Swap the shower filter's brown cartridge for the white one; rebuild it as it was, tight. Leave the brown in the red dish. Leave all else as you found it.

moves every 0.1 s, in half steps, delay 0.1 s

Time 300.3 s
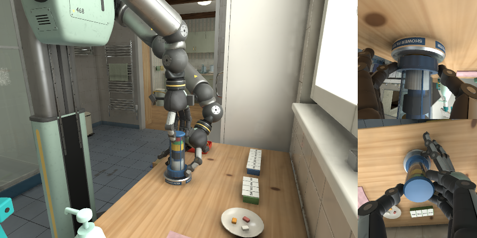C515 R496559416501600501536499593044t500471643i523522645m500533646r477523645e452443375 L498588418447570453566500425065t500542645i523421645m500460647r477417643e481486491

L498500501500506500500t500498500m500503500r500499500
L498498501499506498500t500501500m500499500
L499500502499500498500
L497504503500488500500t500501500
L495500506500476500500t500501500m500500501r500501500
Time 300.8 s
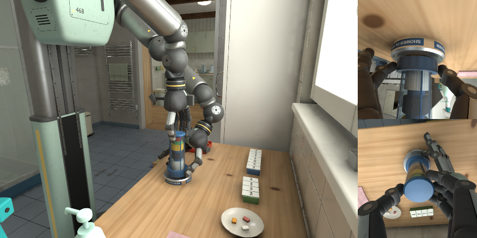C515 R496559416501600501536499593044t500471643i523522645m500533646r477523645e452443375 L498589418446571454565500424069t500544645i523421645m500458647r477416643e478488489

L495496506500468500500t500504500i500496498m500496500r500497498
L495494504500458500500t500508500i500487493m500492500r500489493
L490496503500450500500t500507500i500483490r500487491e526520609
L492498502500440500500t500505500i500483489r500489493e507536613
L490500501500422500500t500502500m500499500e485550617
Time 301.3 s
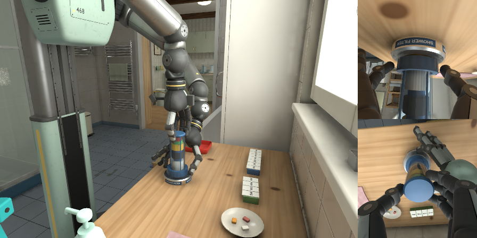C515 R496559416501600501536499593044t500471643i523522645m500533646r477523645e452443375 L497588419468571437589500455082t500550645i523409638m500451647r477407637e492485513

L489498499498408499500i500492494r500496497e463560601
L489496499498404499500i500495496r500493494
L488498495498402501500
L488500493500400500500i500497497r500496496
L487502491499402498500r500496496
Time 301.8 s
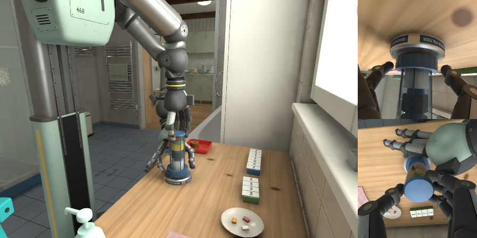C515 R496559416501600501536499593044t500471643i523522645m500533646r477523645e451443375 L496588418526571434593500538083t500551645i523399630m500450647r477401632e482500535

L484502490499402498500e423552417
L487502491500406500500r500497498e431532387
L488502489500410500500
L490500488499420498500r500496497
L493496490499438498500r500498498e448488390
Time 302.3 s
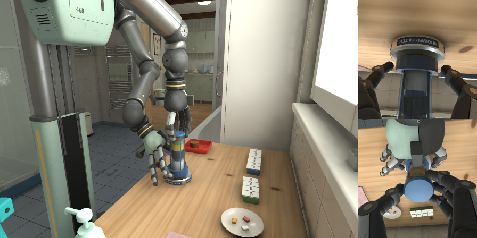C515 R496559416501600501536499593044t500471643i523522645m500533646r477523645e452443375 L495588418565571473538500593083t500551645i523397629m500450647r477399631e462512514

L496496493501460498500e466486427
L499498496501482498500
Lr500498498
Lr500497497
L500498500
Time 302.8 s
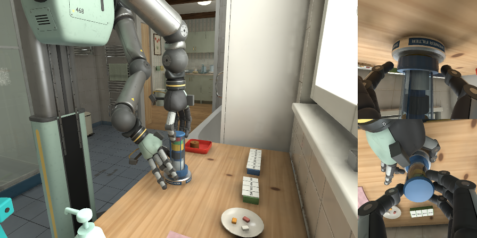C515 R496559416501600501536499593044t500471643i523522645m500533646r477523645e452443375 L494588417571571496505500600083t500551645i523397629m500450647r477400631e454510497

hold
Le513494502
Le525490505
Le525490505
L501498502501498502500t500498500m500501500r500498498e516492499
L500498500501490502500t500495500m500505500e500494485
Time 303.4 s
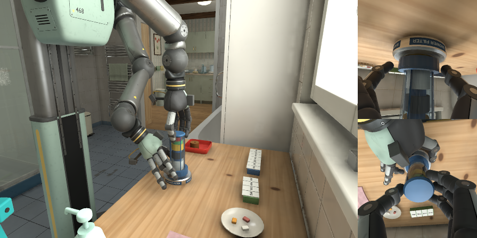C515 R496559416501600501536499593044t500471643i523522645m500533646r477523645e452443375 L494588416571570496506500600083t500551645i523397629m500450647r477400631e458508498

L499498498498484501500t500491500m500508500
L498500499500488500500t500489500m500511500
Lm500504500
Lt500505500m500505500
L500498500498500501500t500496499i500501501m500513498
